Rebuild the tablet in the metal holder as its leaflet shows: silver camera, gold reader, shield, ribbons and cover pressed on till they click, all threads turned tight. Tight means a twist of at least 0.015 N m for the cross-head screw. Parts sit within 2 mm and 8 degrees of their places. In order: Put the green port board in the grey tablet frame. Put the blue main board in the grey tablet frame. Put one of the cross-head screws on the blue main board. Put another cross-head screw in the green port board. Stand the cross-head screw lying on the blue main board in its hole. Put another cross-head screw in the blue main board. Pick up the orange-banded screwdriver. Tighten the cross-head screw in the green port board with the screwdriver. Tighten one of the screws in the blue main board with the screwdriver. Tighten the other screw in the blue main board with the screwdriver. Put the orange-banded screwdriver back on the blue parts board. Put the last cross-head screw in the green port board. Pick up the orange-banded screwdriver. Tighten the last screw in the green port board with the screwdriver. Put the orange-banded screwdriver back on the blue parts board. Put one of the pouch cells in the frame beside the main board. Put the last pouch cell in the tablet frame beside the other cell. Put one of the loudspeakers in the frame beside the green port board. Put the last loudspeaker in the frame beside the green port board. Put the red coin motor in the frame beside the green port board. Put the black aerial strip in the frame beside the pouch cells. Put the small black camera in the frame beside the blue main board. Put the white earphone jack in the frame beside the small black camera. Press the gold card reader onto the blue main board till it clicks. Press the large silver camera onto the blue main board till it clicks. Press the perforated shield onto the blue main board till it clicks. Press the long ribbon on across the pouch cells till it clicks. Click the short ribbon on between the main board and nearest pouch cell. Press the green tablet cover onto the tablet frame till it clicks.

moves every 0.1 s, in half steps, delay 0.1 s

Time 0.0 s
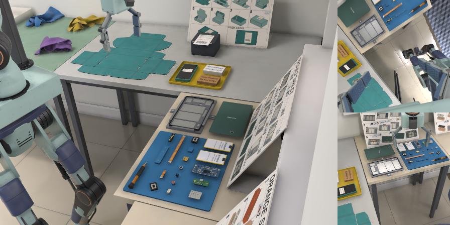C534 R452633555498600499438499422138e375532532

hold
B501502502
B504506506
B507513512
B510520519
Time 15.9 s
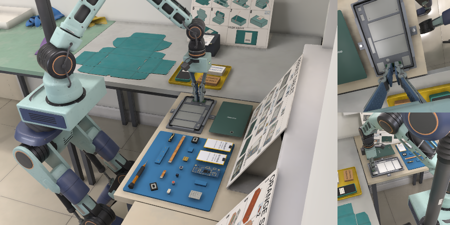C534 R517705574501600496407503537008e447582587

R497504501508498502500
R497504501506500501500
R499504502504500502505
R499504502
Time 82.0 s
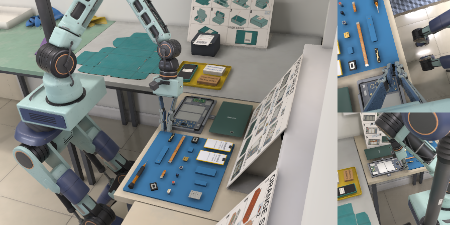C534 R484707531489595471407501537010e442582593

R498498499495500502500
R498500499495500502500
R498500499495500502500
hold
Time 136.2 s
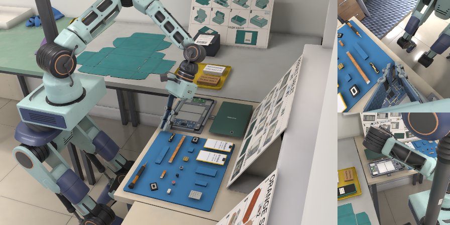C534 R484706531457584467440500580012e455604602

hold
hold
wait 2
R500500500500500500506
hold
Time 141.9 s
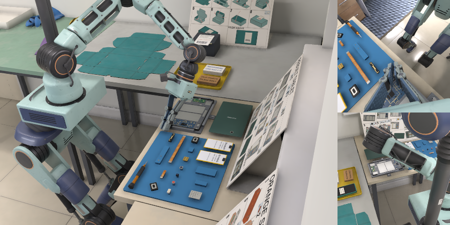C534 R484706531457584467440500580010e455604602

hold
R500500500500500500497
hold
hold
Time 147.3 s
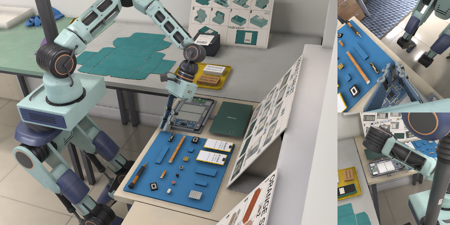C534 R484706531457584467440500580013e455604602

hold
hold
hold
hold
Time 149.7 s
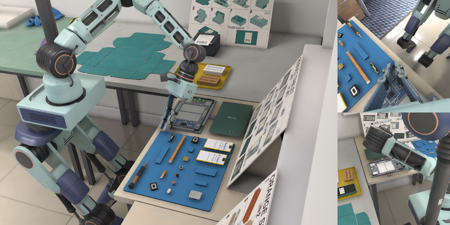C534 R484706531457584467440500580009e455604602

R500500500500500500497
hold
hold
hold
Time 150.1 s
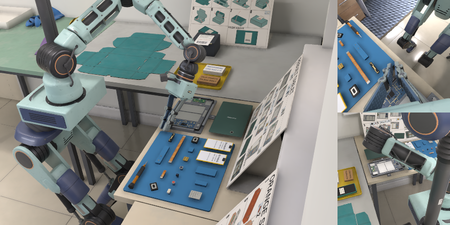C534 R484706531457584467440500580004e455604602

hold
hold
hold
R500500500500500500507
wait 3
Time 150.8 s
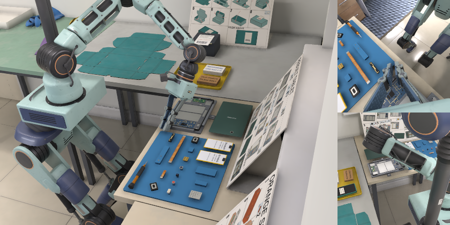C534 R484706531457584467440500580011e455604602

R500500500500500500497
hold
hold
hold
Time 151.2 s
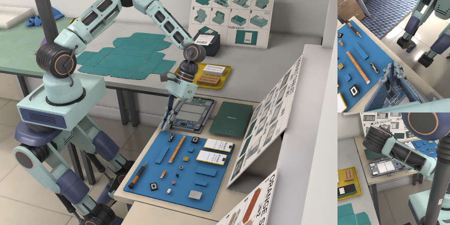C534 R484706531457584467440500580005e455604602

hold
hold
R500500500500500500505
hold
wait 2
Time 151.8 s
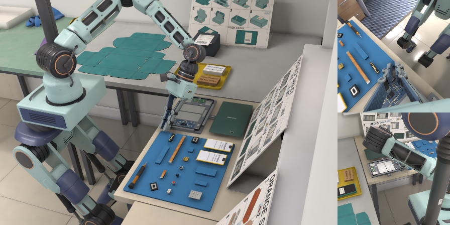C534 R484706531457584467440500580010e455604602

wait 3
R500500500500500500503
R500500500500500500503
R500500500500500500503
R500500500500500500495
hold
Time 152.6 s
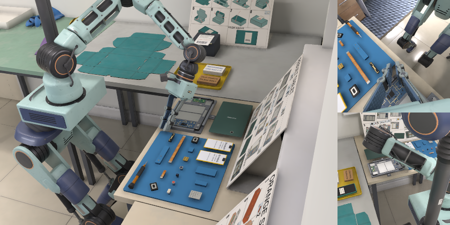C534 R484706531457584467440500580013e455604602

hold
hold
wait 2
R500500500500500500505
hold
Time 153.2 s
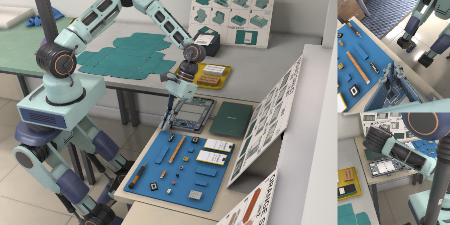C534 R484706531457584467440500580005e455604602

hold
hold
R500500500500500500497
hold
hold
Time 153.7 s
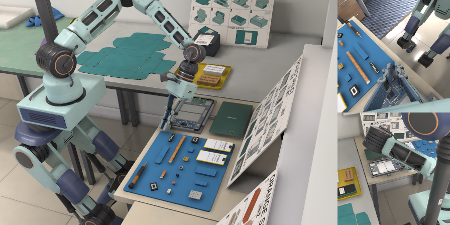C534 R484706531457584467440500580008e455604602

hold
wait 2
R500500500500500500507
hold
hold
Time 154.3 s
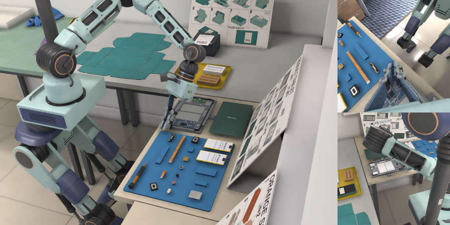C534 R484706531457584467440500580011e455604602

hold
R500500500500500500497
hold
hold
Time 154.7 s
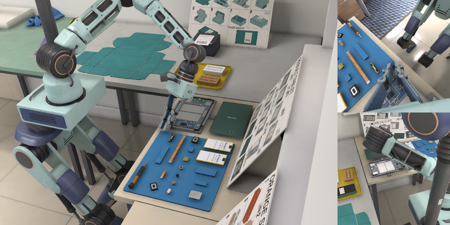C534 R484706531457584467440500580005e455604602

hold
hold
hold
R500500500500500500505
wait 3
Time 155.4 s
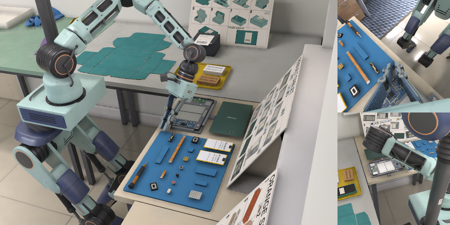C534 R484706531457584467440500580010e455604602

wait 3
R500500500500500500503
R500500500500500500503
R500500500500500500497
hold
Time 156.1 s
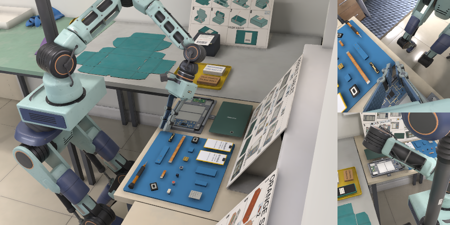C534 R484706531457584467440500580012e455604602

hold
hold
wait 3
R500500500500500500505
hold
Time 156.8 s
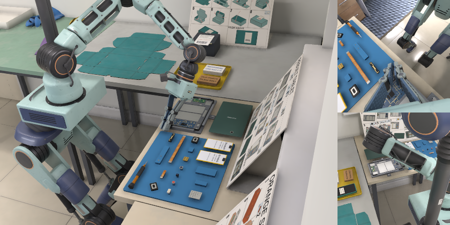C534 R484706531457584467440500580006e455604602

hold
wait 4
R500500500500500500503
R500500500500500500503
R500500500500500500495
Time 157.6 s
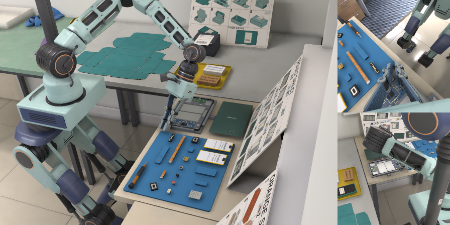C534 R484706531457584467440500580013e455604602

hold
hold
hold
hold
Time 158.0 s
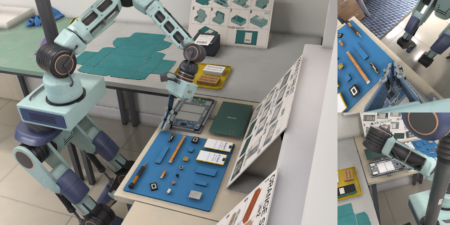C534 R484706531457584467440500580004e455604602

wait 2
R500500500502494496500
R500500500503490493500
R500500500
hold
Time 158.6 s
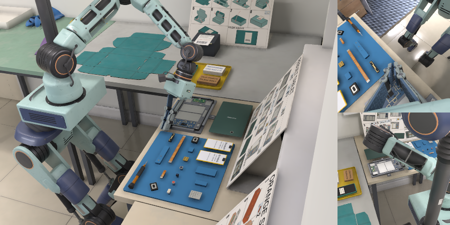C534 R484706531461586467436501577004e453601602

hold
hold
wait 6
R500502500503500499500
hold
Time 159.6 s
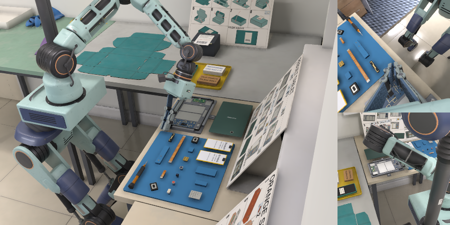C534 R484707531461586467436501577004e453601602

hold
R500502500
R500504500
R500506500
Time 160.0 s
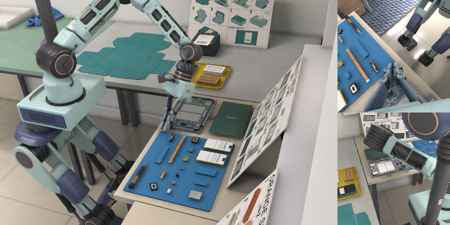C534 R484707531462587468436500577004e453601602

R500506500
hold
hold
hold
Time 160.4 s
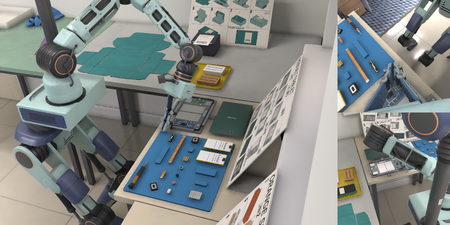C534 R484707531461586468436500577004e453601602

hold
hold
hold
hold
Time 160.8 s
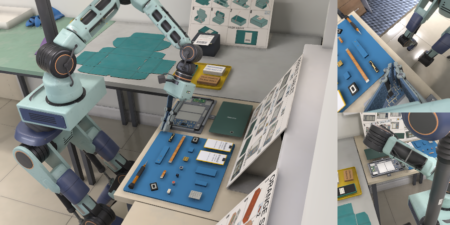C534 R484707531461586468436500577004e453601602

hold
hold
hold
hold
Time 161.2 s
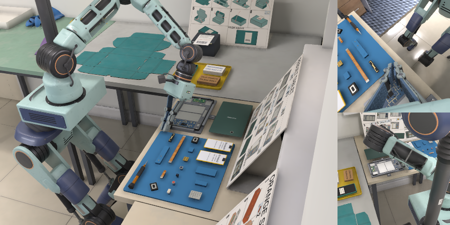C534 R484707531461586468436500577004e453601602

hold
hold
hold
hold
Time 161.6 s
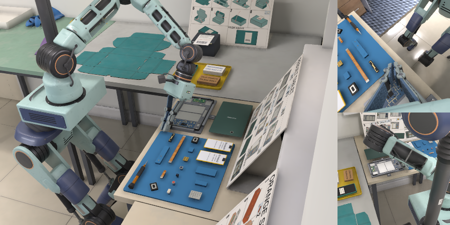C534 R484707531461586468436500577004e453601602

hold
hold
hold
hold
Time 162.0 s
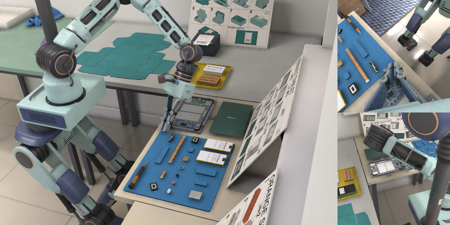C534 R484707531461586468436500577004e453601602

hold
hold
hold
hold
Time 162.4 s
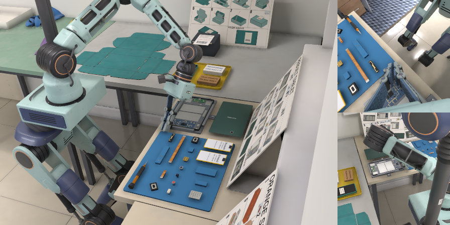C534 R484707531461586468436500577004e453601602

hold
hold
hold
hold
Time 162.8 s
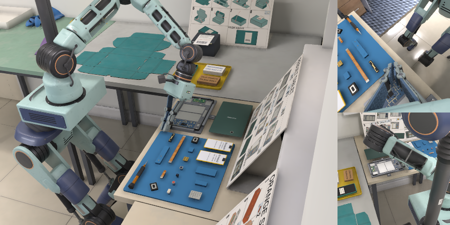C534 R484707531461586468436500577004e453601602

hold
hold
hold
hold
